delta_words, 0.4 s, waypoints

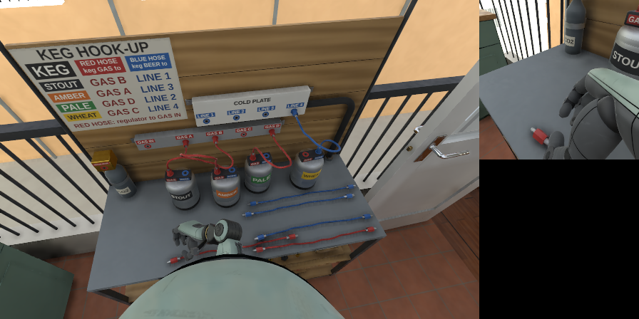R -221 882 278, -42 83 -36, -62 3 78, 14, tips 22 33 129, 23 80 130, 7 52 90, -14 48 79. Base. Camera 953, 0 78 63, 100 0 0

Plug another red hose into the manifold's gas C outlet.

R left 6 down 25 away 1 tipaway 1 tipleft 1 close 1t500500500i500501500m500500500r500500499 B500500500
